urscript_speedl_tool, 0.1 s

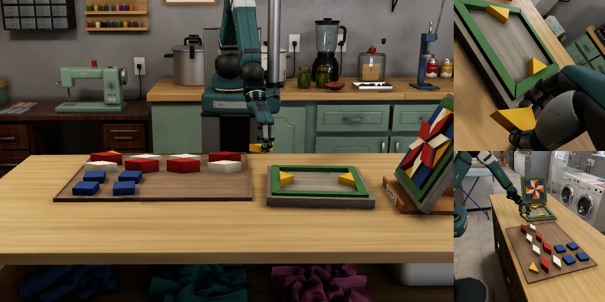R 110 423 1553, -6 100 -1, 24 1 -97, 30, tips 15 24 124, 24 69 126, 6 69 125. Base. Camera 506, 0 27 96, 100 1 0

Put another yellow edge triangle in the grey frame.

speedl(in_tool([0.146, 0.267, -0.004, 0.00, 0.00, -0.27]), a=5)
rq_move(215)
set_thumb([0.000, 0.000, 0.000])
set_index([0.000, 0.000, 0.000])
set_middle([0.000, 0.000, 0.000])
set_base([0.000, 0.000, 0.00])
